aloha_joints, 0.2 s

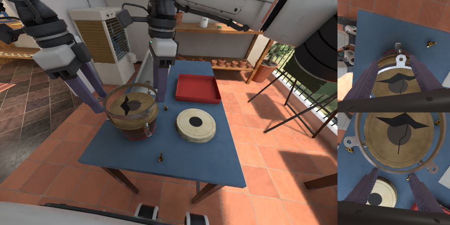R joints 112 -6 -90 57 -66 95 -47, 469 92 171, -4 10 -99, 93 37 0, 70. L joints 136 60 -114 111 -62 92 -20, 397 270 169, 3 -10 -99, 93 38 -1, 70. Torso joints 215. Base. Head 8 46. Camera 150 11 405, 69 10 -72, 14 -99 0
[2.372, 1.055, -1.995, 1.930, -1.075, 1.611, -0.355, 0.55, 1.950, -0.098, -1.578, 0.999, -1.147, 1.664, -0.820, 0.55, 0.215, 0.000, 0.000, 0.000, 0.140, 0.804]

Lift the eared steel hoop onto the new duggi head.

[2.361, 1.024, -1.978, 1.928, -1.057, 1.571, -0.331, 0.55, 1.943, -0.057, -1.567, 1.047, -1.136, 1.643, -0.811, 0.55, 0.215, 0.000, 0.000, 0.000, 0.141, 0.803]
